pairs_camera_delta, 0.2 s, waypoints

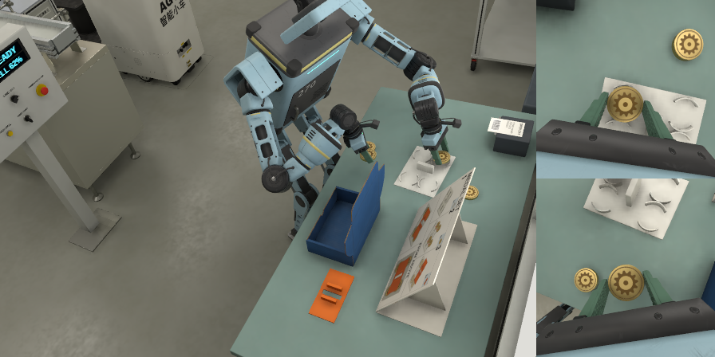R 362 -92 1843, 53 56 64, 5 73 -68, 59. L 627 -84 1833, 44 72 54, -54 69 -49, 59. Base. Camera 1423, -16 -66 -73

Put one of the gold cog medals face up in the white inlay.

R: position x=+0 y=-1 z=-1 rotation rx=-0.1 ry=+0.1 rz=+0.0 grip=-10 | L: position x=+1 y=+7 z=+9 rotation rx=-0.3 ry=-0.3 rz=+0.3 grip=-10 | base forward=+0 left=+0 turn_left=+0.0
